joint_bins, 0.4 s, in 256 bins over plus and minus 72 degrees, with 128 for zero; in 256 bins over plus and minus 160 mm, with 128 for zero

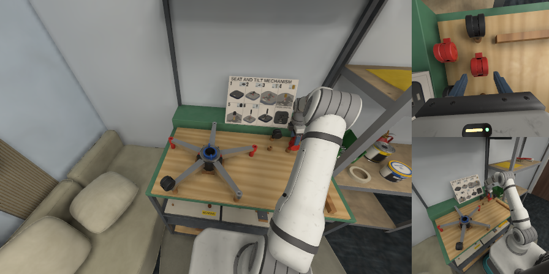R joints 19 47 76 -15 53 80, 674 -257 128, 0 -22 -98, -100 0 0, 60. Torso joints 497. Base. Camera 5 161 737, 71 10 -70, 14 -99 0

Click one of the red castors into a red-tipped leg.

129 134 128 127 122 128 140 128 128 128 128
